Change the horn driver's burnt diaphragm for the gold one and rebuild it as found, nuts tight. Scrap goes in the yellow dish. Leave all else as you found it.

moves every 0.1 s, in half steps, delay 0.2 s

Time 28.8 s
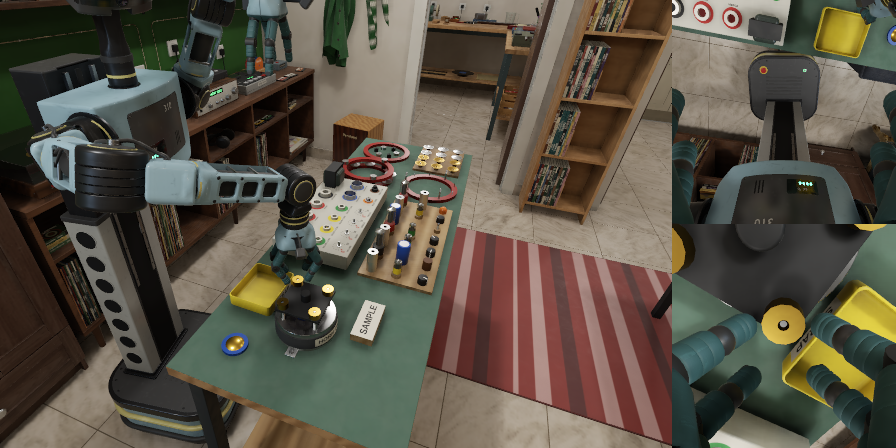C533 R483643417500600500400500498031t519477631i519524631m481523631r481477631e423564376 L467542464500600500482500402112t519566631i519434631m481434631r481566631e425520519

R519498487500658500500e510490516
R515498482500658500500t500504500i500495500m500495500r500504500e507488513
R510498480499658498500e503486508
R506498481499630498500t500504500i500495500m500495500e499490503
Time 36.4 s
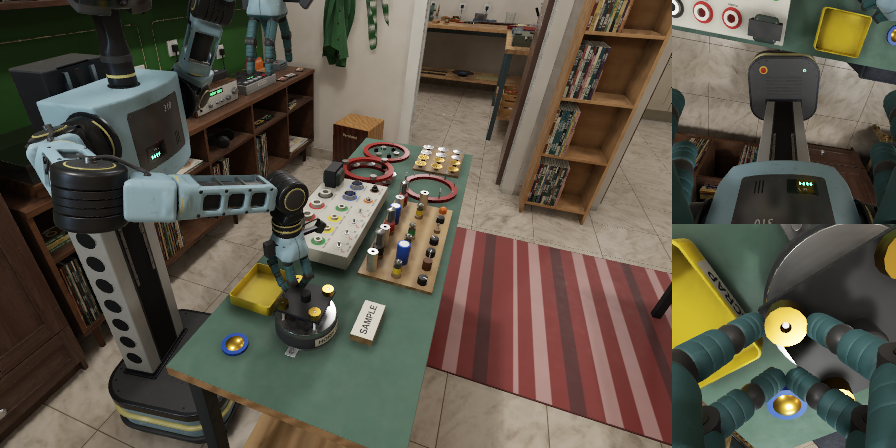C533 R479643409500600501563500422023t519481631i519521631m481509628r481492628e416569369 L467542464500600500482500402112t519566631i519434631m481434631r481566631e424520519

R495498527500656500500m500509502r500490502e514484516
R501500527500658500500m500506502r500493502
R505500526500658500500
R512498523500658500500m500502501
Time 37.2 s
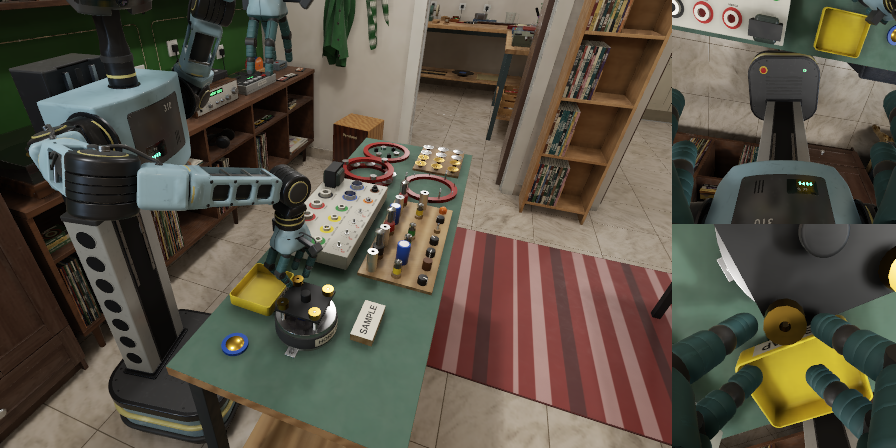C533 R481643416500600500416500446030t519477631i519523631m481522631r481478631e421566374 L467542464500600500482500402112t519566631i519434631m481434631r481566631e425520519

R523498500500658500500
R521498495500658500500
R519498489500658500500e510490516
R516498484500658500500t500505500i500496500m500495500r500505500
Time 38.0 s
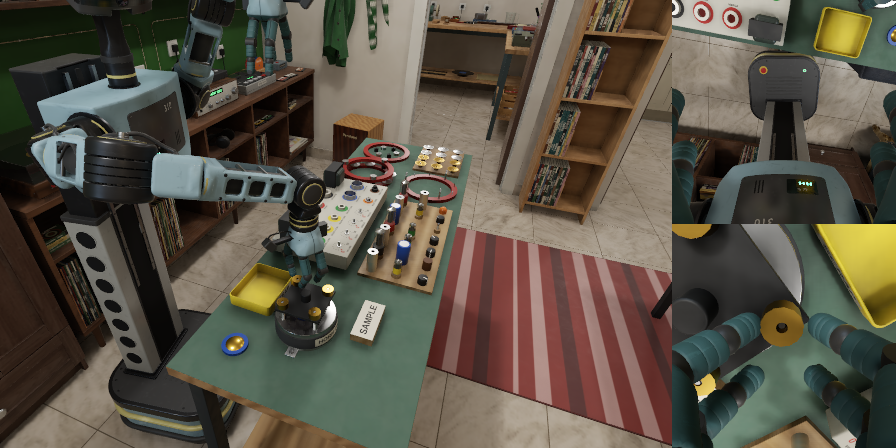C533 R488643413500600500464500593024t519480631i519520631m481519631r481481631e424562379 L467542464500600500482500402112t519566631i519434631m481434631r481566631e424520519

Rt500510496i500487495m500486495r500513495
Rt500519492i500475488m500474487r500525487
Rt500523489i500469483m500470483r500530483
Rt500520491i500472485m500482489r500519489
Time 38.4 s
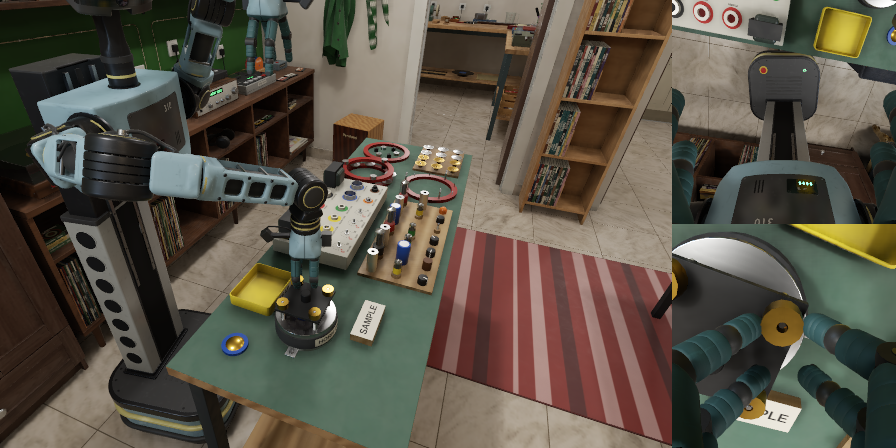C533 R488643412499600500500500600019t519482631i519517630m481511629r481489629e424562378 L467542464500600500482500402112t519566631i519434631m481434631r481566631e424520519

R496496508500472500500t500519492i500473487m500485491r500516492
R495496515500426500500t500518493i500475488m500485492r500515492
R493498522500382500500m500486492r500514492
R487498524500356500500t500517493i500476489m500487493r500513493e502508499
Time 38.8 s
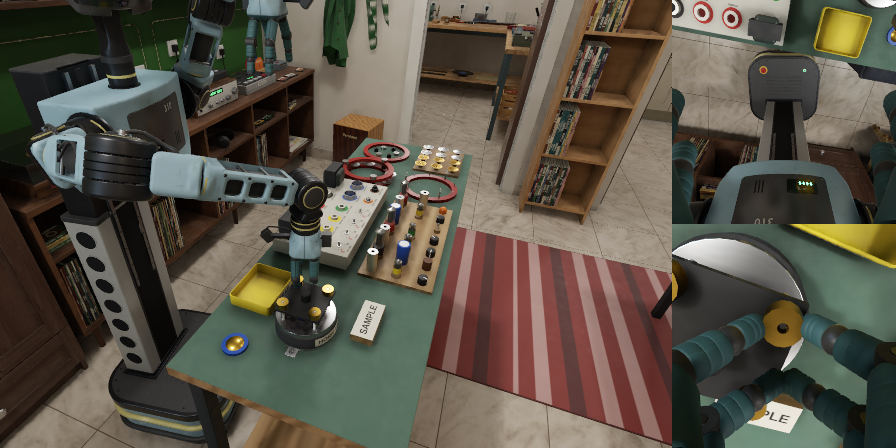C533 R488643412499600500494500600017t519483630i519516630m481505627r481494627e424563378 L467542464500600500482500402112t519566631i519434631m481434631r481566631e424520519

R483498523500346500500i500477489e499504498
R478496521500342500500t500516494i500478490m500488494r500512494
R476496515500342500500m500489494r500511494
R474498509500342500500
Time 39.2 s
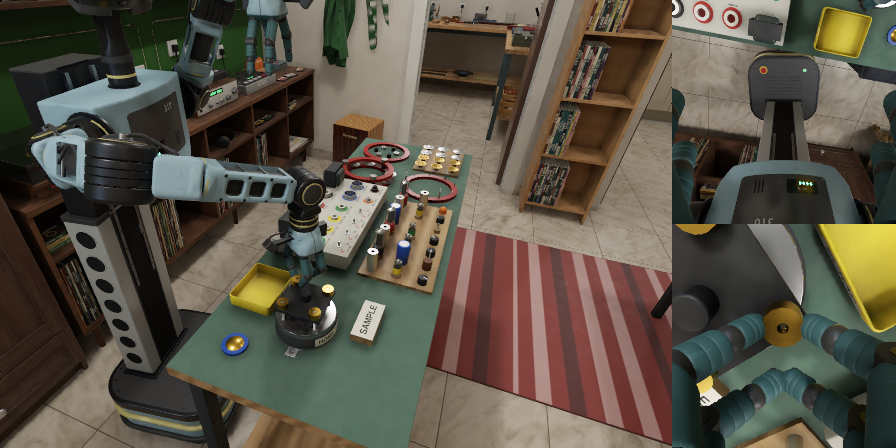C533 R486643415500600500425500566017t519483630i519516630m481505627r481494627e424564378 L467542464500600500482500402112t519566631i519434631m481434631r481566631e424520519

R472498504500344500500i500479491r500511495
R472498499500344500500t500515495m500490495r500510495
R475498494500344500500i500480491e485508482
R477498489500342500500t499514495i500480492m500491496r500509496e483502483
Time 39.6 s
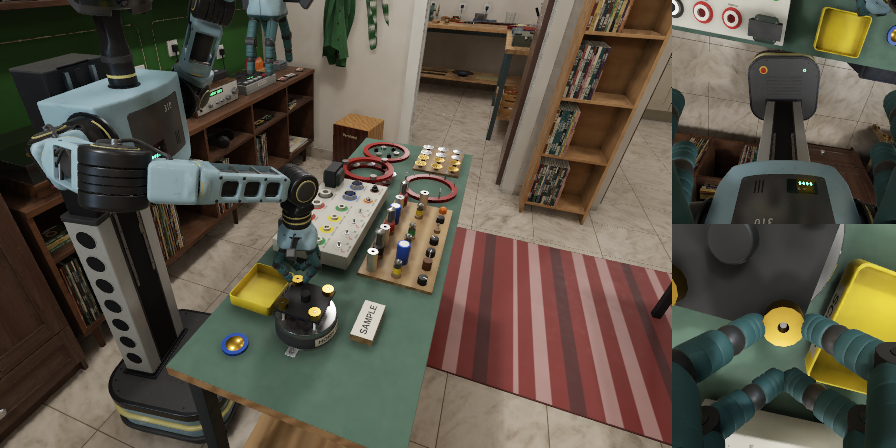C533 R482643416500600500401500483018t519483630i519517630m481505627r481494627e421566375 L467542464500600500482500402112t519566631i519434631m481434631r481566631e424520519

R481498483500342500500t499513495i500481492m500492496r500508496
R485498480498342501500t499512496i500482493m500493497r500507497
R490498478498342501500t500511496i500484493m500494497r500506497
R496498478500342500500t500510497i500484494m500495498r500505498
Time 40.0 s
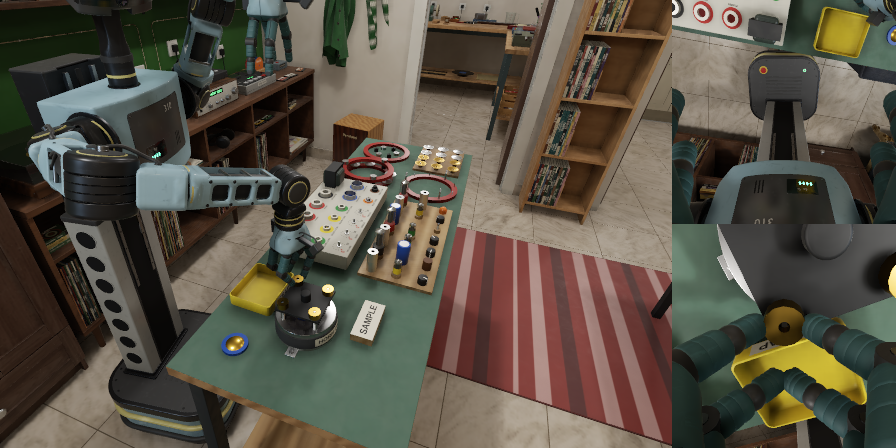C533 R479643414500600500451500413018t518483631i519517630m481506627r481494627e418566371 L467542464500600500482500402112t519566631i519434631m481434631r481566631e424520519

R501498478500342500500t500505499i500492498m500497499r500503499
R507498478500342500500t499500500i500499500m500499500r500501500e496508495
R506498487500396500500t500498500i500502500m500502500r500498500
R498498501500490500500t500496500i500503500m500504500r500496500
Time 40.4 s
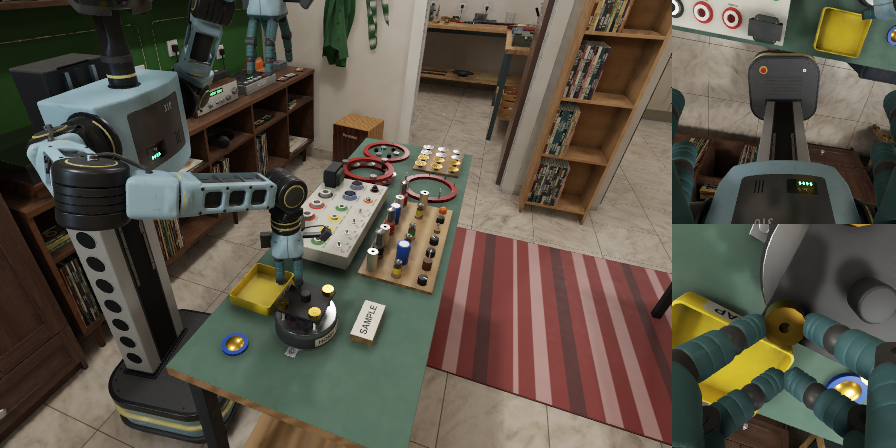C533 R479643410500600500537500407019t519483631i519518631m481506628r481493628e416569369 L467542464500600500482500402112t519566631i519434631m481434631r481566631e424520519

R493498515500580500500t500494500i500505500m500510501r500490501
R489498523500634500500i500505500m500512502r500489502
R492498526500652500500t500503499i500495499m500502502r500498502e510490511
R497500527500656500500t500515496i500479493m500483495r500516495e517488517
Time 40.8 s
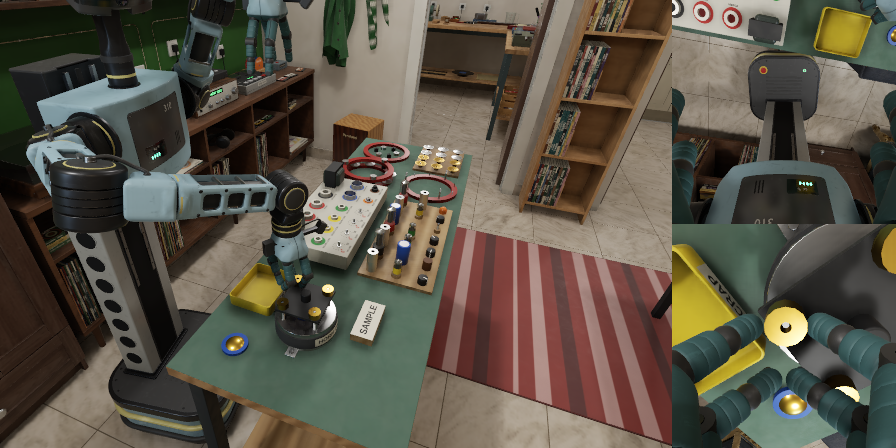C533 R479643410500600500542500409028t518478631i519522631m481513628r481487628e417568369 L467542464500600500482500402112t519566631i519434631m481434631r481566631e424520519

R502498523500630500500t500504500i500495500m500499502r500501502
R502498516500584500500i500498500m500501501r500498501
Rt500511496i500481492m500489494r500511495
Rt500522490i500466482m500473483r500527483
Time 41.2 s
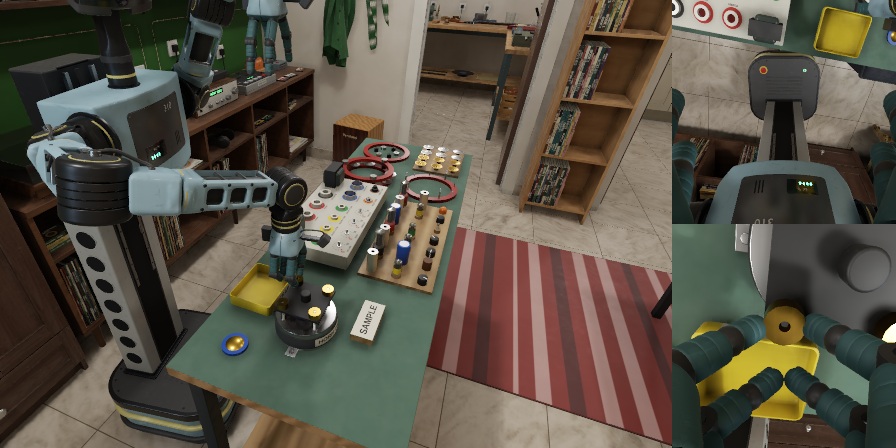C533 R479643413500600500463500407021t518482630i519519631m481509629r481491629e418566371 L467542464500600500482500402112t519566631i519434631m481434631r481566631e425520519

Rt500520490
Rt500519492i500470485m500480489r500520489
R498498501500492500500t500516494i500474488m500484492r500516492
R496498495500450500500t500515495i500475489m500485493r500515493
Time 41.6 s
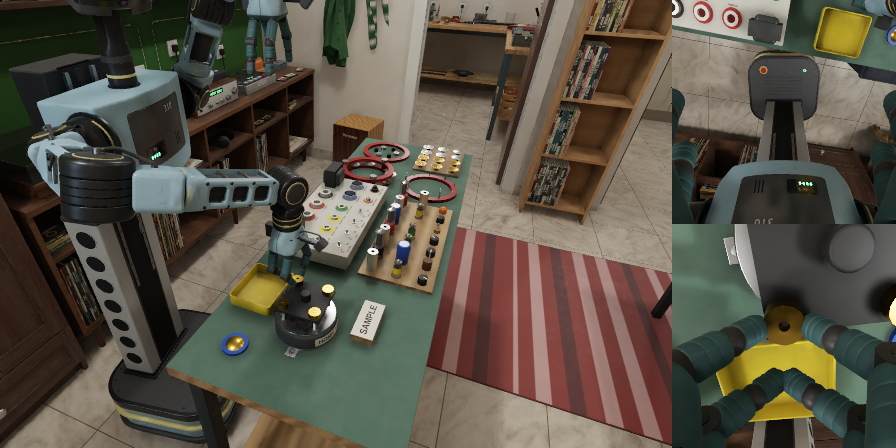C533 R479643414500600500454500411017t518484630i519517630m481505627r481495627e419566372 L467542464500600500482500402112t519566631i519434631m481434631r481566631e424520519

R495498487500404500500t500513495i500477490m500487493r500513493
R497498480499364498500t500512495i500479491m500489494r500511494
R500498477499348498500t500509497i500482493m500492496r500508496e493506492
R505498479498344501500t500508497i500485494m500494497r500506497
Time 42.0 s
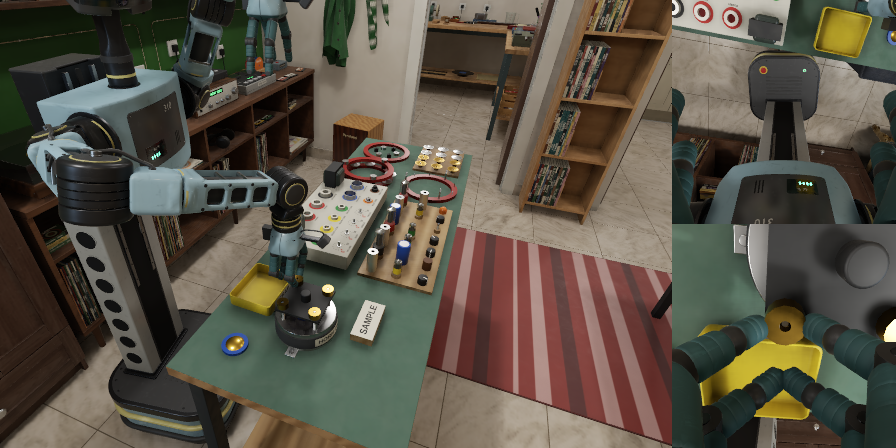C533 R478643412500600500494500400017t518484630i519517631m481505628r481494628e417568370 L467542464500600500482500402112t519566631i519434631m481434631r481566631e425520519

R510498481498352501500t501507498i500486495m500495498r500505498
R509496488498392501500i500487495m500496498r500504498
R504492494500440500500t500506498i500487496m500497498
Ri500488496r500503498
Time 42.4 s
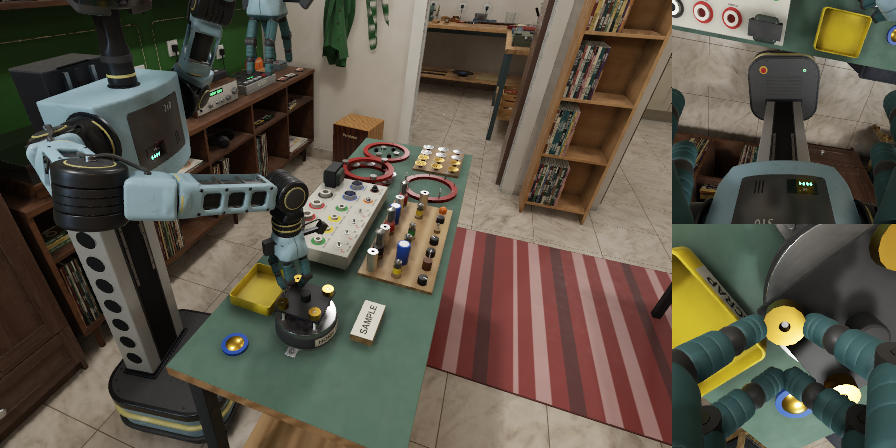C533 R480643408500600500569500427018t519483630i519517631m481506628r481493628e417569369 L467542464500600500482500402112t519566631i519434631m481434631r481566631e425520519

R499494503500494500500i500489496m500497499r500503499
hold
Ri500488496r500504499
hold
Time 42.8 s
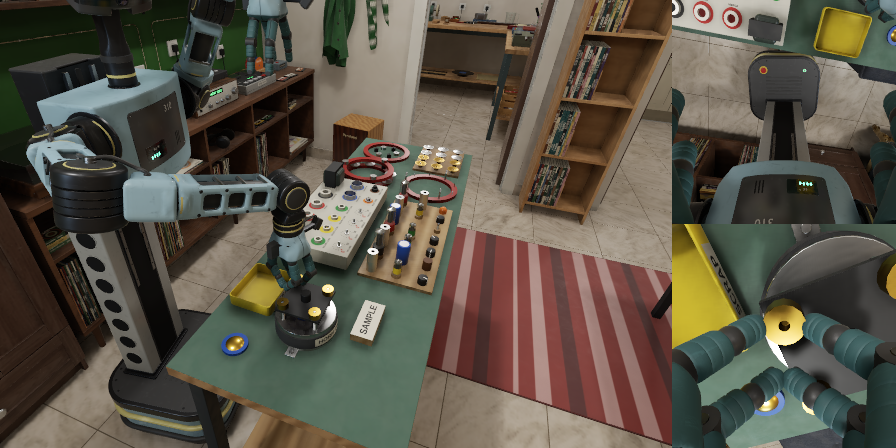C533 R480642408500600500576500435018t518483630i519518631m481506628r481493628e416569369 L467542464500600500482500402112t519566631i519434631m481434631r481566631e425520519

hold
hold
Ri500490497m500498499r500502499
R499498503t500505499
